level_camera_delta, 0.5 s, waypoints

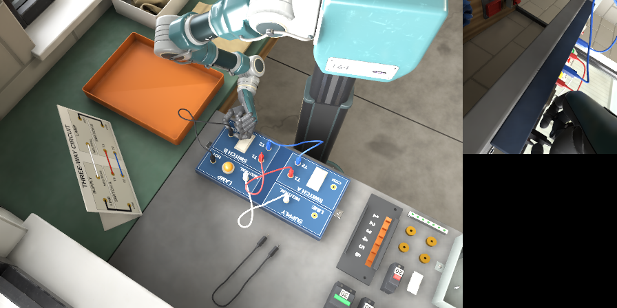R -55 1061 577, -73 19 -66, 68 6 -73, 12, tips 16 27 107, 17 65 108, 7 43 70, -10 42 60, -21 39 54. Base. Camera 1113, -4 90 43, 100 5 0

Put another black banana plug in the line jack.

R517489516503500497504t500498500i500503500m500500504r500499505l500500503 B500500500
